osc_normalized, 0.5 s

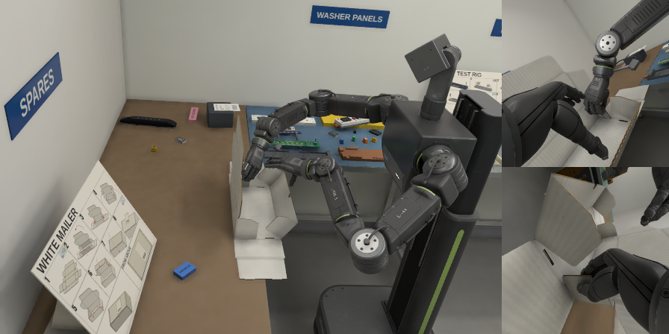R 582 -137 842, 51 2 -86, -3 100 0, 0, tips 13 35 103, 18 46 103, 6 44 102, -10 64 102, -23 65 91. L 474 -48 922, 34 -42 -84, -71 48 -52, 81, tips 12 11 103, 18 -89 104, 3 -90 105, -11 -90 102, -23 -87 86. Base. Camera 712 1239 1709, -9 -85 -51, -100 6 8

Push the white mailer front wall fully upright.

[-0.002, -0.002, -0.001, 0.001, -0.007, 0.002, 1.00, 0.000, 0.000, 0.000, 0.000, 0.000, 0.000, 0.000, 0.000, 0.000, 0.000, 0.000, 0.000, 0.000, 0.000, 0.000, 0.151, -0.037, -0.157, -0.001, -0.006, 0.001, -1.00, 0.000, 0.000, 0.000, 0.000, 0.000, 0.000, 0.000, 0.000, 0.000, 0.000, 0.000, 0.000, 0.000, 0.000, 0.000, 0.000, 0.000, 0.000]
